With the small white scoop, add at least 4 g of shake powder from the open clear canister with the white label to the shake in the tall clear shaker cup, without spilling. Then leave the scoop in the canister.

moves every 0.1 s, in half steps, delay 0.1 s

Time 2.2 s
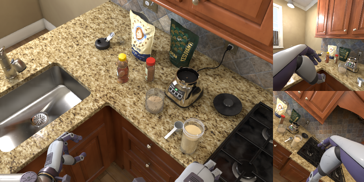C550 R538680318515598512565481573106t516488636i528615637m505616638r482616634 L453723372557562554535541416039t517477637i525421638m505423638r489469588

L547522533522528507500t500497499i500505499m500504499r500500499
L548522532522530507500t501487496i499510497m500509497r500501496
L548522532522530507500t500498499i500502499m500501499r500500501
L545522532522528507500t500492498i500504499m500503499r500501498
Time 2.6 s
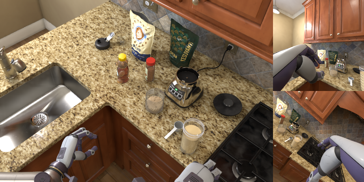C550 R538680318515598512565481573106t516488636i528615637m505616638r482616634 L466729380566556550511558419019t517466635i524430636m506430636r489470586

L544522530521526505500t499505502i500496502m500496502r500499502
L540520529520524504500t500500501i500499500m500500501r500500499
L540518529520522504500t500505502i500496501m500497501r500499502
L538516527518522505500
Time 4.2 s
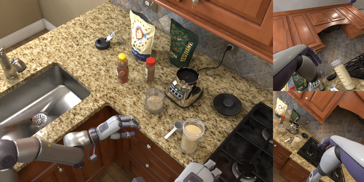C550 R538680318515598512565481573106t516488636i528615637m506616638r482616634 L503746406585549520455587480027t517470637i525426638m505427638r489469588

L549520536521530505500
L551520538521528505500
L549520536522528507500
L549520536524528505500
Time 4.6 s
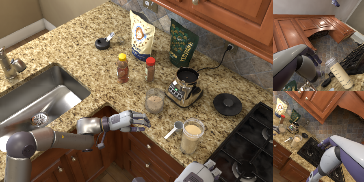C550 R538680318515598512565481573106t516488636i528615637m506616638r482616634 L514751413585551509448585505027t517470637i525426638m506427638r489469588

L549520536524528505500
L547518533521526505500
L541516530518524505500
L538516527517522504500
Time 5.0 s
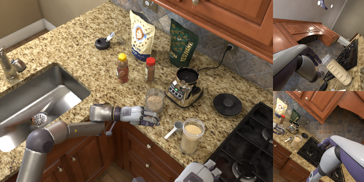C550 R538680318515598512565481573106t516488636i528615637m506616638r482616634 L524755420584555501448580529027t517470637i525426638m505427638r489469588

L532512523513518502500
L526510520510514502500
L516506512507508502500
L508504506506504500500
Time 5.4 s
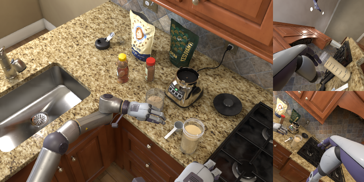C550 R538681318515598512565481573106t516488636i528615637m505616638r482616634 L529758424582557496449576541027t517470637i525426638m506427638r489469588

L506500503
L506502503500502500500
L506502503501504501500
L504502504503504500500
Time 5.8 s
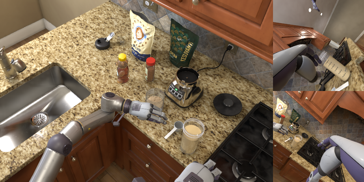C550 R538681318515598512565481573106t516488636i528615637m506616638r482616634 L531759424582557495450575544027t517470637i525426638m506427638r489469588

L506502503
L506502503501502499500
hold
hold
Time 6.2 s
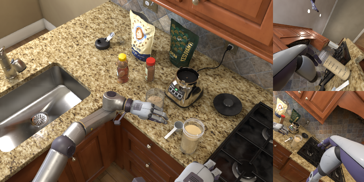C550 R538681318515598512565481573106t516488636i528615637m505616638r482616634 L532759425582557494451575545027t517470637i525426638m506427638r489469588

hold
L500504500
L500518497
L499536493501502501500
L498556486
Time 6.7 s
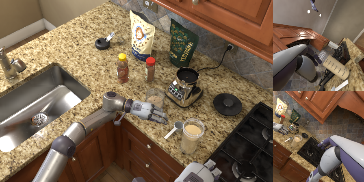C550 R538681318515598512565481573106t516488636i528615637m505616638r482616634 L532762424582557494451574545027t517470637i525426638m505427638r489469588

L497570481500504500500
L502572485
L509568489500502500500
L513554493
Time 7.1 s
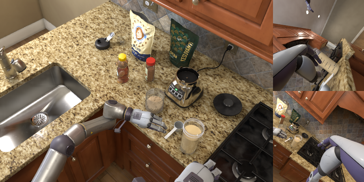C550 R538681318515598512565481573106t516488636i528615637m506616638r482616634 L532776421582557493452574547027t517470637i525426638m505427638r489469588

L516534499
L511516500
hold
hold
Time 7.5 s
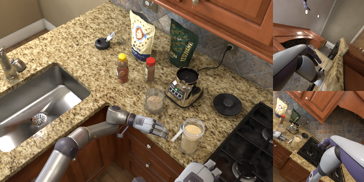C550 R538681318515598512565481573106t516488636i528615637m505616638r482616634 L534783421582557493452574547027t517470637i525426638m506427638r489469588

hold
L516498491494498497500t500498500i500502500m500501500
L532498482489496494500t500491498i500504499m500503499r500501498
L544500474488494492500t500497500i500502500m500502500r500501500
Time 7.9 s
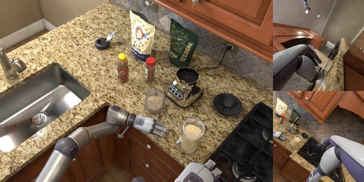C550 R538681318515598512565481573106t516488636i528615637m505616638r482616634 L537782419583556492453576544026t517469637i524427638m506427638r489469588

L549500474486492491500t500495499i500502500m500502500
L543508482492494494500t501487496i499507498m500506498r500501497
L531514493t500501500i500501500m500501500r500499500
L517510498t500494498i500504499m500504499r500500498
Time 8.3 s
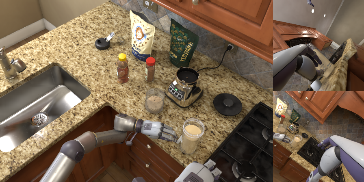C550 R538681318515598512565481573106t516488636i528615637m505616638r482616634 L545783415585551491455581537014t517461635i524431637m506431637r489470587

L504504499499500499500t499508502i500498501m500498501r500499502
L500502500t500500501i500500501m500501500r500500501
Lt500507502i500498501m500498501r500500502
Lt500504501m500499501r500500501
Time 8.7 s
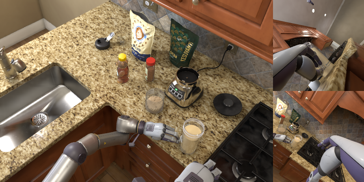C550 R538681318515598512565481573106t516488636i528615637m506616638r482616634 L547784415586551491455582536014t517462636i524432637m505432637r489469587

L507504499i500499500
L513508499t500500501i500501500m500501500
L516510499t500496499i500502499r500500499
L511506500t500499500i500501500m500501500r500499500
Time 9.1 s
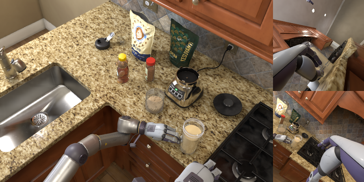C550 R538681318515598512565481573106t516488636i528615637m505616638r482616634 L549785414586551491455582536018t516466637i524431638m506431638r489470588

L506504500
Lr500500501
Li500498501m500499501
Lt500495500i500503501m500504501
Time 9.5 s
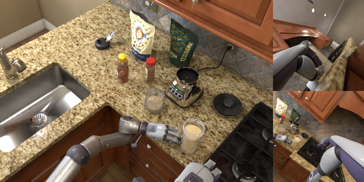C550 R538681318515598512565481573106t516488636i528615637m506616638r482616634 L550786415586551491455582536015t516465637i524434637m505433637r489469588

Li500504500
Lt500495500i500505500m500505500
Lt500495500i499506500m500506500
Lt500495500m500506500
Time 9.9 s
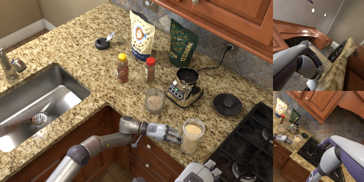C550 R538681318515598512565481573106t516488636i528615637m505616638r482616634 L551786414586551491455582536006t517460637i523438638m505438638r489469589

Lt500495500i500505500m500505500
Lt501493498i500503499m500503498r500500499
Lt502482493i499509496m500508495r500501495
Lt503471486i499514493m500513491
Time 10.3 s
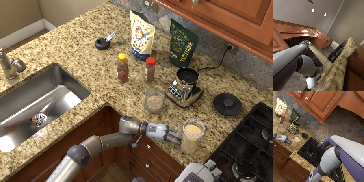C550 R538681318515598512565481573106t516488636i528615637m506616638r482616634 L550786414586551491455582536000t517458637i523441639m506441638r489469588

Lt504471485i499516492m500515491r500501495
Lt504470486i499517493m500516492r500501495
Lm500515492r500501495
Li499516493r500501495
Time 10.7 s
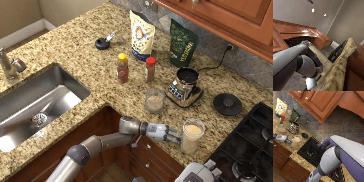C550 R538681318515598512565481573106t516488636i528615637m505616638r482616634 L550786414586550491456582536000t517456636i523442638m506442638r489471581

Lr500501495
Lr500501495
L491492505r500501495
L475476515r500500495
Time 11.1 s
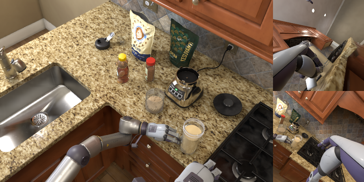C550 R538681318515598512565481573106t516488636i528615637m506616638r482616634 L550786414586550491456582536000t516456636i523442638m505442638r489472575

L467462520496496498500
L469454520489490497500
L478452515482486492500
L487456512476480489500
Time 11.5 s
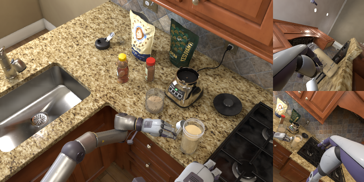C550 R538681318515598512565481573106t516488636i528615637m506616638r482616634 L544777419587548493456585529000t517455636i523441638m505442637r489472571

L494460508474478489500
L495460510474478489500
L495462513474478489500
L494458511475476488500
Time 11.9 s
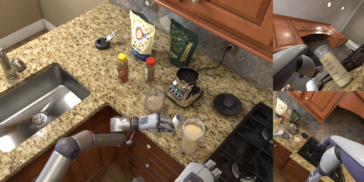C550 R538681318515598512565481573106t516488636i528615637m505616638r482616634 L542768421592539498461592505000t517455636i523441638m506442637r489472571

L494456514474476489500t502472487i499518492
L494456514474478489500
L495456515474476489500
L496456517474476489500
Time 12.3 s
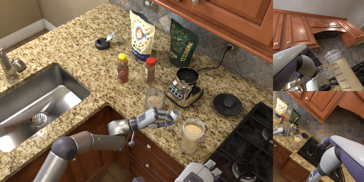C550 R538681318515598512565481573106t516488636i528615637m506616638r482616634 L541760424595532506470594482000t517455636i523441638m505442637r489472571

L495454518475476488500
L494456520475478488500
L492454521474478489500
L493456522474476489500
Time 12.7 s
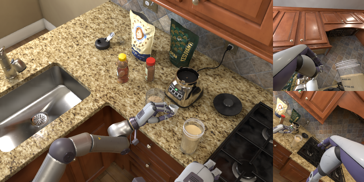C550 R538681318515598512565481573106t516488636i528615637m505616638r482616634 L540750429595525517483590460000t517455636i523441638m505442637r489472571

L492460524474476489500
L489470526474476489500
L486478529474476489500
L486488532472476488500
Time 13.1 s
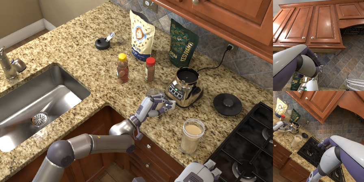C550 R538681318515598512565481573106t516488636i528615637m506616638r482616634 L538741435593522529499580441000t517455636i523441638m506442637r489472571

L484494533472476488500
L481496536474476489500
L481494536474476489500
L481496536474476489500
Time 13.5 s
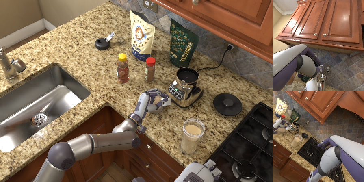C550 R538681318515598512565481573106t516488636i528615637m505616638r482616634 L533739444589520542521564426000t517455636i523441638m506442637r489472571

L480498537474476489500
L479498539474476489500
L477498537474478489500
L476498539475478490500
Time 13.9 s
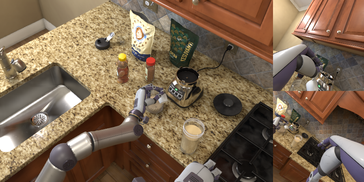C550 R538681318515598512565481573106t516488636i528615637m506616638r482616634 L529739452582522553539545420000t517455636i523441638m505442637r489472571

L477500537475478490500
L479500533478480491500
L482500528481484491500
L485500522485488492500
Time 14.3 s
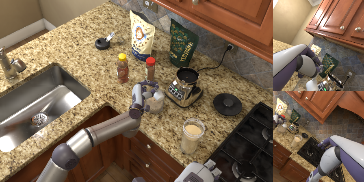C550 R538681318515598512565481573106t516488636i528615637m505616638r482616634 L524739460575526561554528421000t517455636i523441638m506442637r489472571

L491502514492494497500
hold
hold
Lt501472487i498519491
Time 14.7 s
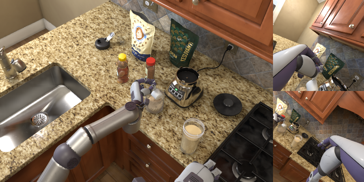C550 R538681318515598512565481573106t516488636i528615637m506616638r482616634 L522739463573527562558522422000t517455636i523441638m506442637r489472571

hold
L501500501503500500500
L504500504510502505500
L502506509508504503500
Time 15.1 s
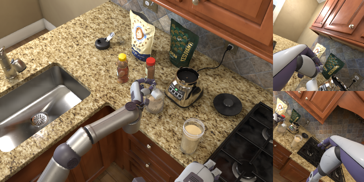C550 R538681318515598512565481573106t516488636i528615637m506616638r482616634 L522739463573526563558524422000t517455636i523441638m505442638r489472571

L495516515499504496500
L491528522486504488500
L488536525477502483500
L485542525470500482500
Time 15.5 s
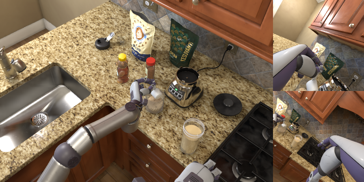C550 R538681318515598512565481573106t516488636i528615637m506616638r482616634 L521742466576525560556520420000t517455636i523441638m505442638r489472571

L483544523468500480500
L485546525467500479500
L486546523468500480500
L486546521474502483500
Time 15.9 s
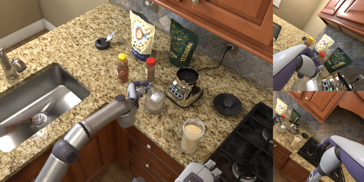C550 R538681318515598512565481573106t516488636i528615637m505616638r482616634 L518752471580527554558492419000t517455636i523441638m506442638r489472571

L491548517479502489500
L497538511489502500500
L504520504500504508500
L507508502505504514500
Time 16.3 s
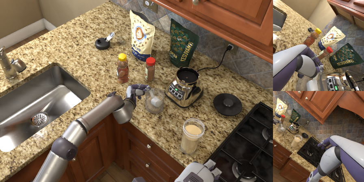C550 R538681318515598512565481573106t516488636i528615637m506616638r482616634 L517762475582529549556476421000t517455636i523441638m506442637r489472571

L510506502506504516500
L507506502508502514500
L503504500511500512500
L501502499512500508500
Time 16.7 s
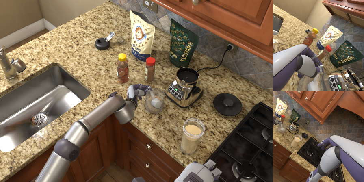C550 R538681318515598512565481573106t516488636i528615637m505616638r482616634 L518763475580535549556486418000t517455636i523441638m506443637r489472571

L503502497512500508500t500473488m500512493
L501502499511500509500
L501502499512500508500
L500504500511500506500
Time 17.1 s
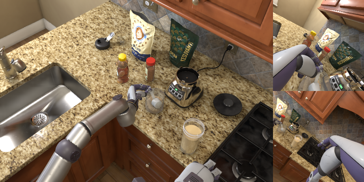C550 R538681318515598512565481573106t516488636i528615637m506616638r482616634 L518763475578535552556497417000t518455636i523440638m505443637r489472571

L504504499511500506500
L503502500512498508500
L503500497512498508500t498474488i498522490
L501502499512500508500
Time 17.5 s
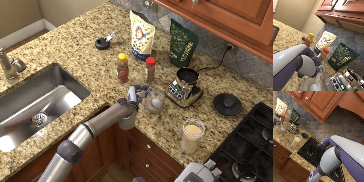C550 R538681318515598512565481573106t516488636i528615637m505616638r482616634 L518764475576534555556507418000t518455636i523440638m506444637r489472571

L501502499514500509500
L501502499514498509500
L501502499512500508500m500504498
L501504499514500509500
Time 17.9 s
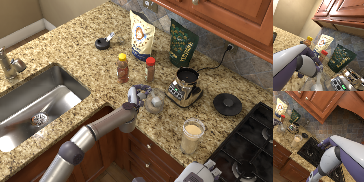C550 R538681318515598512565481573106t516488636i528615637m506616638r482616634 L518764474574533558556518419000t518454636i523439639m506448635r489472571

L501502499514498509500
L504502496514498509500
L504500496517500509500
L506500492517500509500t497474487i498523489m500504498
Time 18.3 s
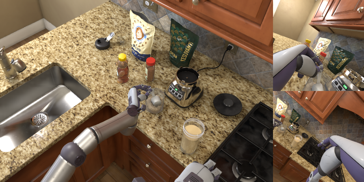C550 R538681318515598512565481573106t516488636i528615637m505616638r482616634 L519764474572532562554530421000t518454636i523439639m506447635r489472571

L507500490517500509500
L509502489516500512500
L506502492516498512500t497474488m500503499
L507502490518498511500
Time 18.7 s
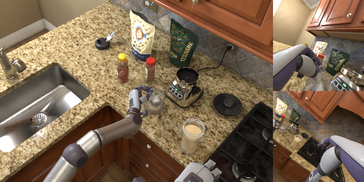C550 R538681318515598512565481573106t516488636i528615637m506616638r482616634 L520763472570530565551544426000t518454636i523439639m506447635r489472571

L509500486519500509500
L512496481519500512500
L514494479521498514500
L518488475522502515500
